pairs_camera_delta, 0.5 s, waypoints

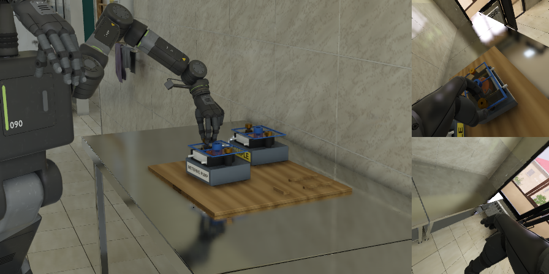R -271 -115 1199, 2 97 23, 77 14 -63, 96, tips 15 -12 123, 21 106 124, 4 106 125, -13 107 122, -28 104 102. L 1 3 2090, 1 97 23, -49 -20 85, 23, tips 15 -28 124, 24 -67 126, 7 -67 125, -10 -43 56, -22 -42 51. Camera 616, -2 -97 -23

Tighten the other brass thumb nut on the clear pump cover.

R: position x=-1 y=+0 z=+0 | L: position x=-1 y=+0 z=-1 rotation rx=-1.3 ry=-57.9 rz=-14.1 grip=+6 thumb thumb_x=+0 thumb_y=+3 thumb_z=+0 index index_x=+0 index_y=-2 index_z=+0 middle middle_x=+0 middle_y=-2 middle_z=+0 ring ring_x=+0 ring_y=+2 ring_z=+4 little little_x=+0 little_y=+2 little_z=+4
